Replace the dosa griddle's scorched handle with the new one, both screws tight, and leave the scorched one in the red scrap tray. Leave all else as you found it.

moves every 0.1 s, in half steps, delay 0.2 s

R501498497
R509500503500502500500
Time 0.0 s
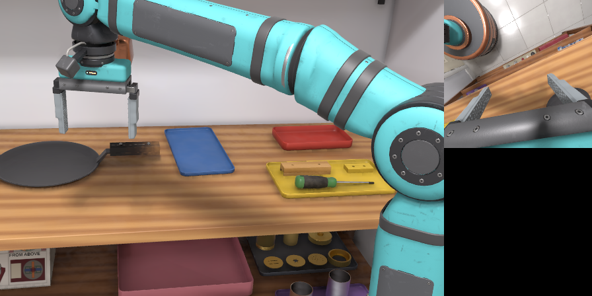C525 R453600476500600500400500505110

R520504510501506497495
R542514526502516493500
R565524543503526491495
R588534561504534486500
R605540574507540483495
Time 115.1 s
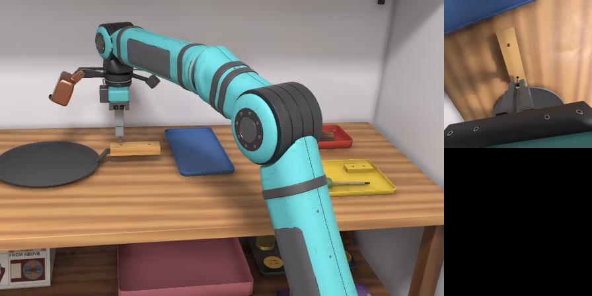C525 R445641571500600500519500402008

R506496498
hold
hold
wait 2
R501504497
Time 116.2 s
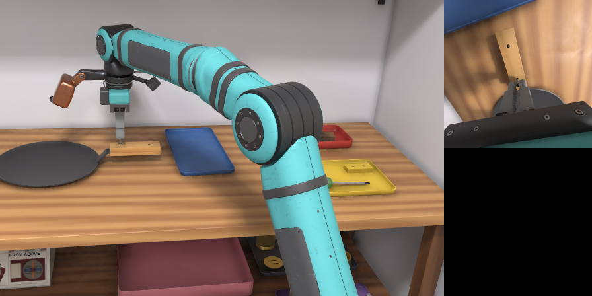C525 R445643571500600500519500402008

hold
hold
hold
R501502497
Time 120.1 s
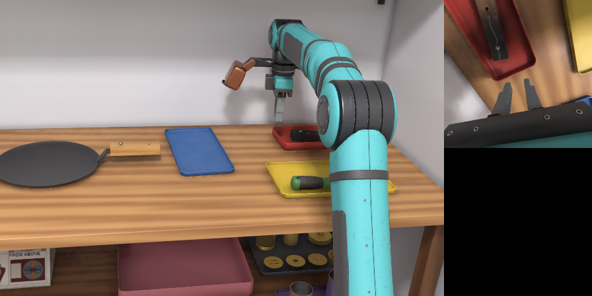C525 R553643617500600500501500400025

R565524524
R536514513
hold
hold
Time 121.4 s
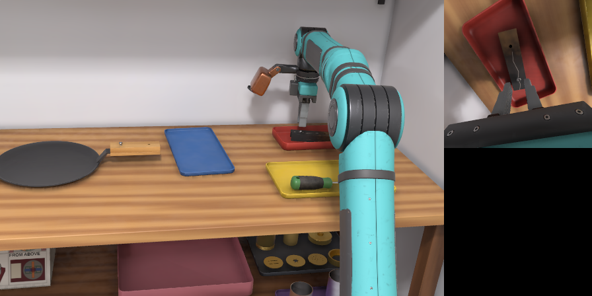C525 R566648622500600500499500400025

R498532494
R498534494
R499524496
hold
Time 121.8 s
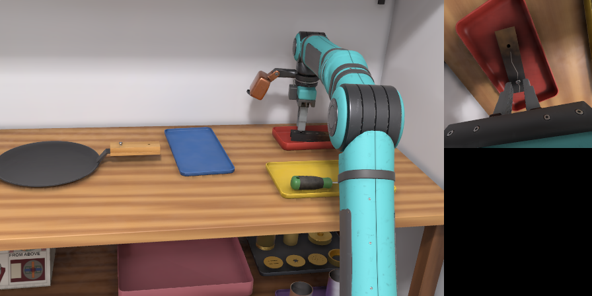C525 R565653622500600500498500400021

hold
hold
R501498497500500500479
hold
hold
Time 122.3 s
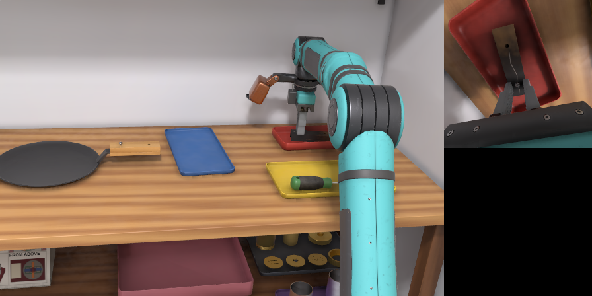C525 R565654622500600500498500400021

hold
R501496497
R501488497
R501476497
R499466498
R500464500
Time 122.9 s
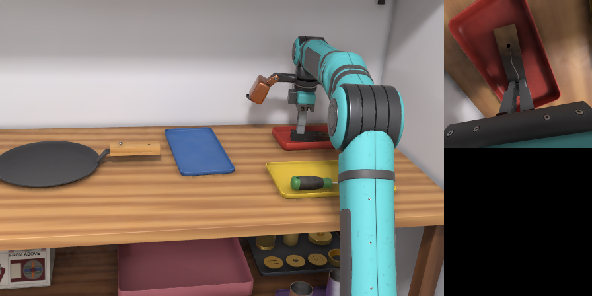C525 R565654622500600500498500400008

R500472500
hold
hold
hold
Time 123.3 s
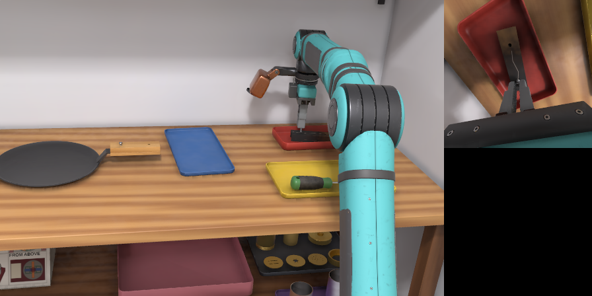C525 R565649622500600500498500400008

hold
R489490493500498500500
R474480486
R444464472500496500500
R417452460500494500500
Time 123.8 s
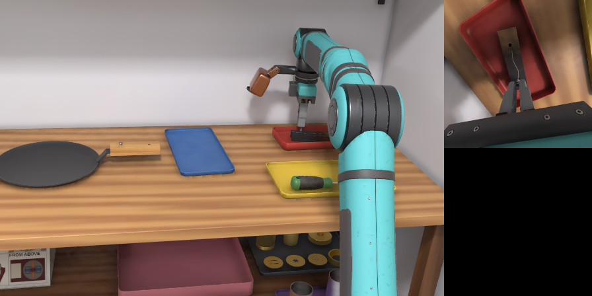C525 R564648622500600500498500400008

R392446448500492500500
R376448440500492500500
R368456435500492500500
R362468435501492502500
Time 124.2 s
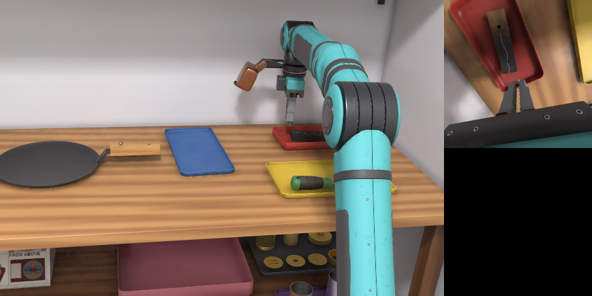C525 R551641616500600500502500400008

R359478433501492502500
R359488432501492502500
R359494432501492502500
R359494432501490502500
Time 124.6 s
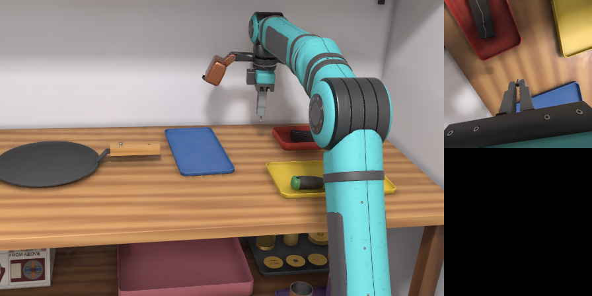C525 R526637604501600500507500400008

R359498432498490501500
R359496432498492501500
R359496432498492501500
R359496432501492502500
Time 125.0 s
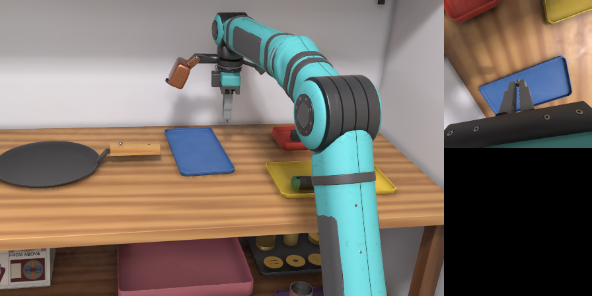C525 R505636595501600500511500401008

R359498432501492502500
R361500431501492502500
R366504433501492502500
R378510440500492500500
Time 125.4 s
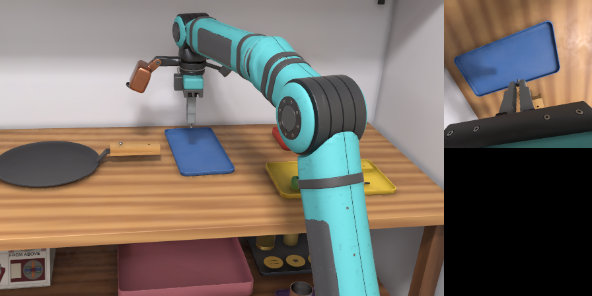C525 R479636583501600500516500401008

R411520456
R449526473
R478522486499498503500
hold
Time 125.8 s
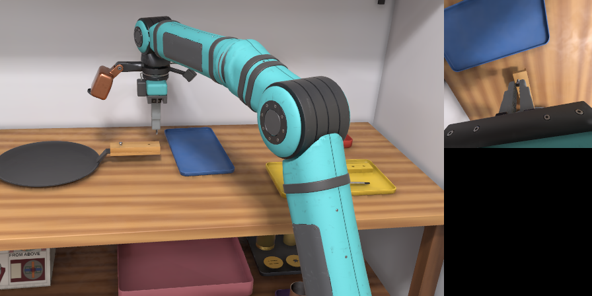C525 R463640575501600500519500402008

hold
hold
hold
hold
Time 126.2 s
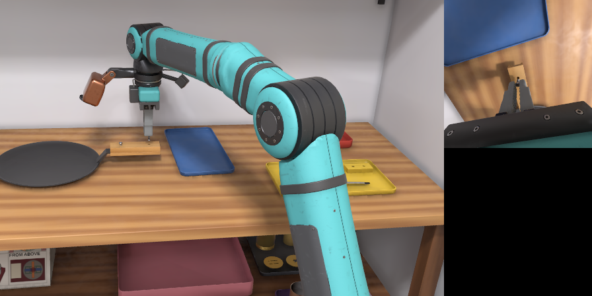C525 R462641574500600500520500402008

hold
hold
R504496499
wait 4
R501504497
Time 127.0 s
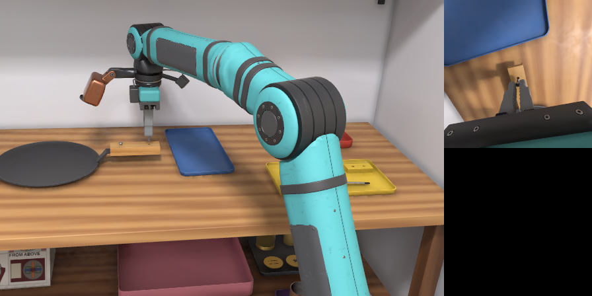C525 R462641575500600500520500402008

R501510497
R501514497
R501514497
R501510497
hold
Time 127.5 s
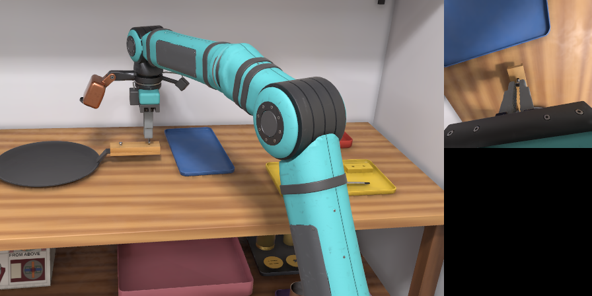C525 R462644574500600500520500402008

hold
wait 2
R502500499
R501506497
R501510497
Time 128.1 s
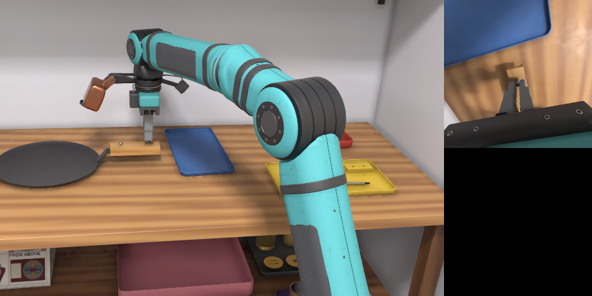C525 R462645574500600500520500402008

R501512497
hold
R501502497500500500514
hold
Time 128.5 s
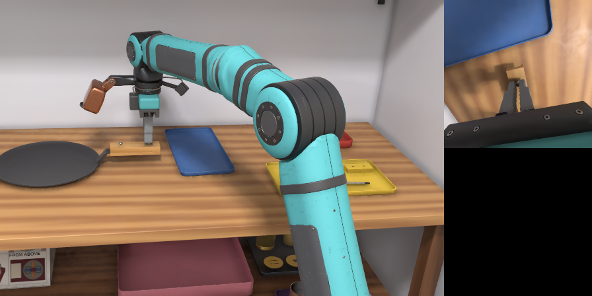C525 R462647574500600500520500402008

hold
R502498499
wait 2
R503484497500502500500
R509470495502508499500
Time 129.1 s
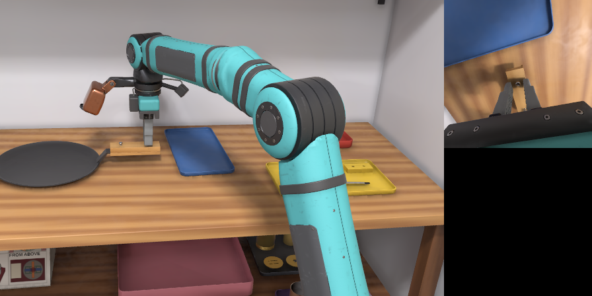C525 R462647575500600500520500402022

R538456487504538494500
R570452476506572487506
R603460467509604484500
R622474461513624481505
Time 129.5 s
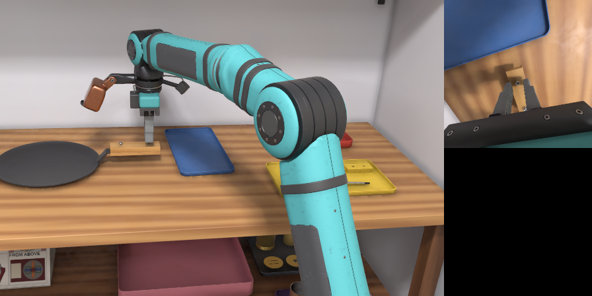C525 R465643574502600501509500400022

R633486457519634481500
R637492456523638480505
R638494453529638480500
R639492455533638480505
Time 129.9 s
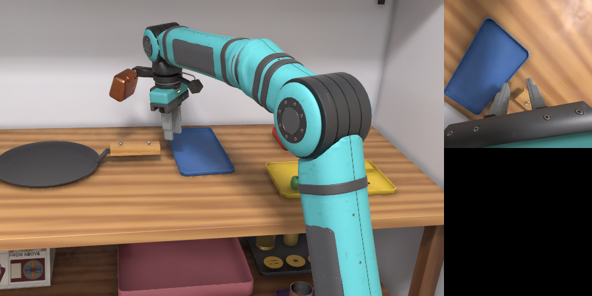C525 R486639567515599503437512423038

R641492455538636481500
R639492455542634482506
R639492455549632483500
R639492455554632484505
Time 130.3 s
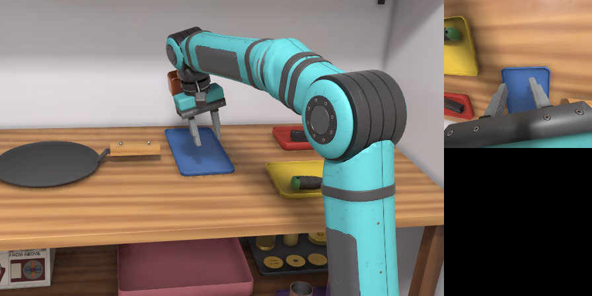C525 R506639561526596505405527482049

R640492453558630485500
R638494453559628487504
R633494455561620486500
R624494460559610488500
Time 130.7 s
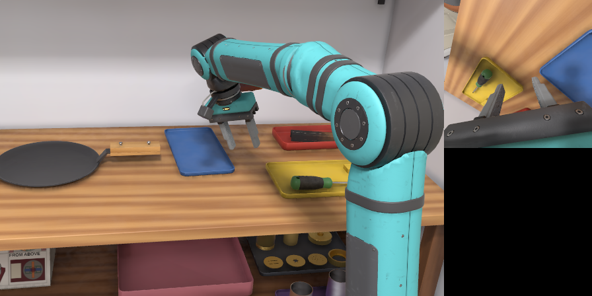C525 R528638554539592508423528557058

R600494466549588490500
R572494476537564492500
R542496486521536495500
R521498493511516496503
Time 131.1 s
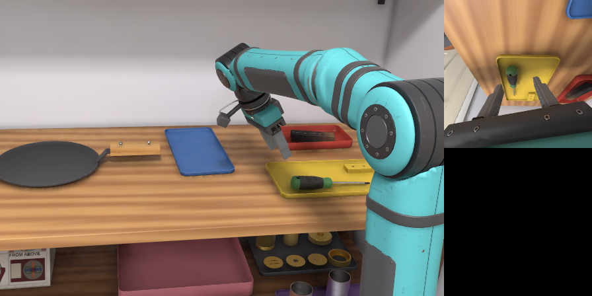C525 R548637547550586510474504597058

R509496497504506499500
hold
hold
hold
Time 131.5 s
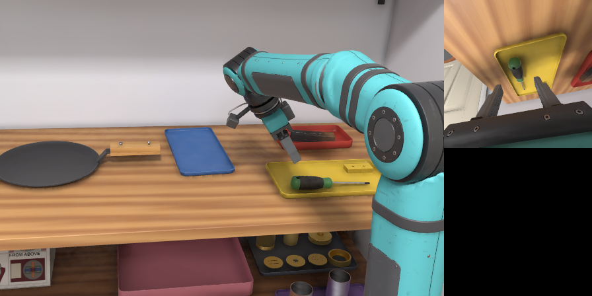C525 R550637547552585510482500598061

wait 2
R508510497501498497497
R515524499502498493500
R527550499503498484495
R538572500506496479494
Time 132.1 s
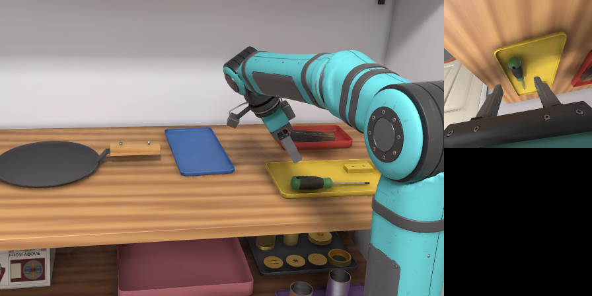C525 R551638547553584510481500598058

R540582501504496480500
R537582502503496484500
R528568501
R519552500
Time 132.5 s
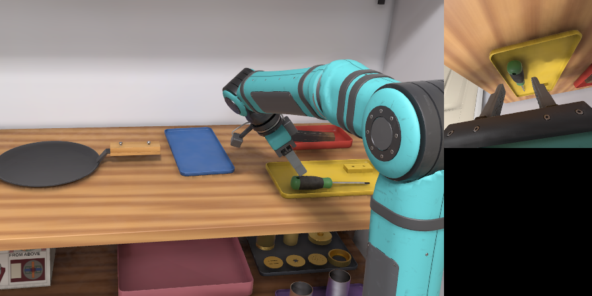C525 R556649547561578513480500598052

R513530500
hold
hold
hold
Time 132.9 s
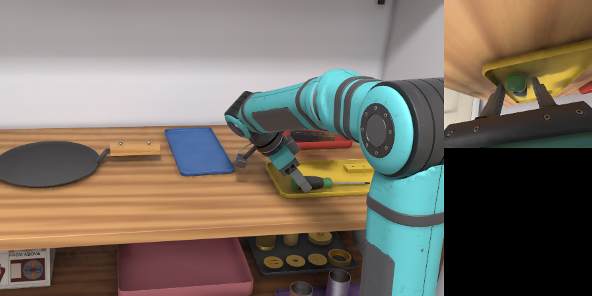C525 R559657547563576513479500598052

R499498498500500500494
hold
R499498498500500500494
hold
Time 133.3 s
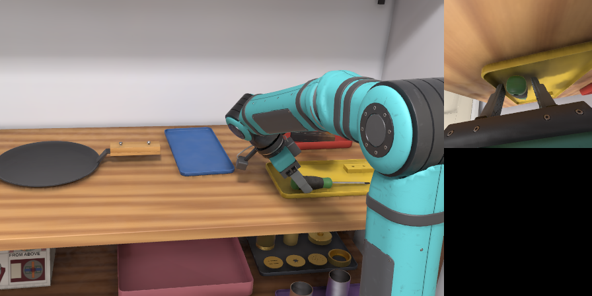C525 R559658548563576513479500598046

R501496497500500500494
hold
R501498497500500500494
hold
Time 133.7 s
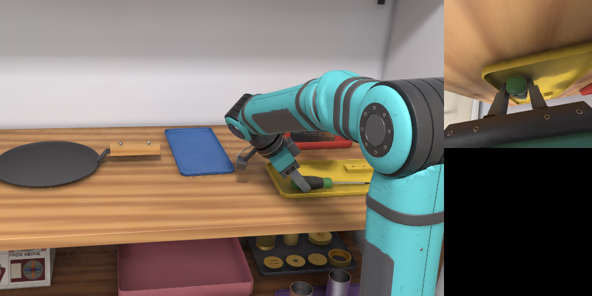C525 R559658547563576513479500598034

hold
R502498499
hold
R502498499501500502504
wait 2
R501498497
hold
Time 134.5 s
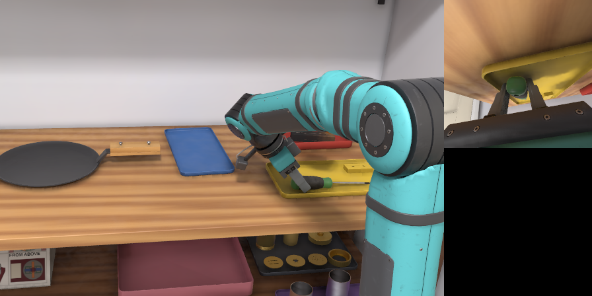C525 R559658548563576513479500598033

R501490497499500504500
R501478497498500511500
R499454498496500525500
R499426498491500543500
R499402496487502561500
